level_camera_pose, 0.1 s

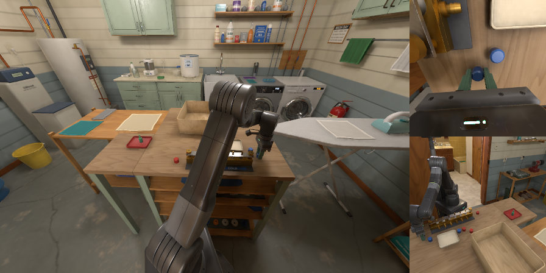R 310 539 569, 0 100 -1, 5 1 100, 27. Base. Camera 1415, 0 58 81, 100 0 0
R577635392500600499505501600027 B500500500

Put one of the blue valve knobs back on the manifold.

R577630392500600499505501600000
